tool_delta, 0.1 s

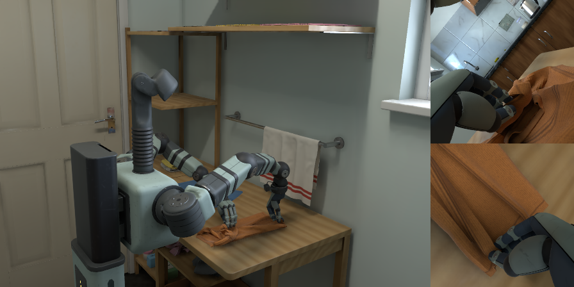R 255 700 1509, 27 84 -48, -41 55 73, 0, tips 13 37 103, 16 47 105, 4 45 104, -11 41 102. L 56 683 1427, 19 85 -49, -33 53 78, 0, tips 15 -38 102, 18 -50 106, 3 -44 104, -10 -42 102. Base. Camera 726, 0 25 97, 100 -1 0

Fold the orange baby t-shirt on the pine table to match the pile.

R500498502t502516492i500486494m500496498r500500500 L499498501500500500501t500486493i499515494m501504499r500500500 B500500500
